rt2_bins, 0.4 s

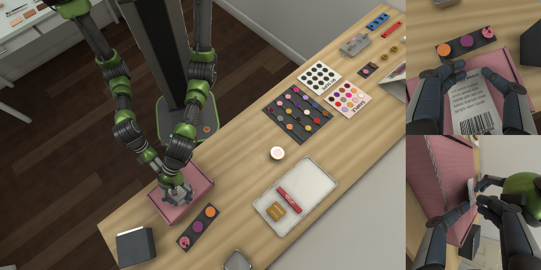R 613 -39 113, 78 53 -34, 28 19 94, 11, tips 0 -14 145, 12 14 146, -12 14 147. L 709 -3 98, 59 10 -80, 17 -99 0, 27, tips 0 23 145, 12 -22 146, -12 -20 146. Base. Camera 821 146 941, -40 -3 -92, 15 98 -10

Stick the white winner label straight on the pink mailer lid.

0 126 126 128 128 128 128 235 128 127 128 128 128 128 128 128 128 128 128 128 128 128 128 194 128 128 128 128 128 128 128 126 128 128 128 128
